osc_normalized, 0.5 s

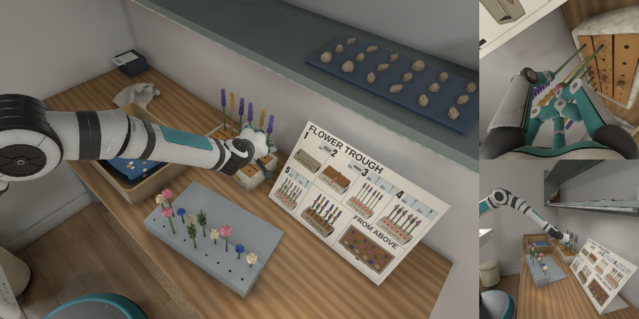R 885 -99 194, 80 29 -53, -33 94 1, 43, tips 0 -26 148, -11 3 116, 19 26 146, -18 26 146, 21 7 90. Base. Camera 379 -506 847, 46 46 -76, 72 -69 2

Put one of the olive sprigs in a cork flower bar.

[-0.104, -0.037, 0.003, 0.000, 0.000, 0.000, 0.45, 0.000, 0.010, -0.006, 0.000, 0.000, 0.000, 0.000, 0.000, 0.000, 0.000, 0.000, 0.000, 0.000, 0.000, 0.000, 0.000, 0.000, 0.000]
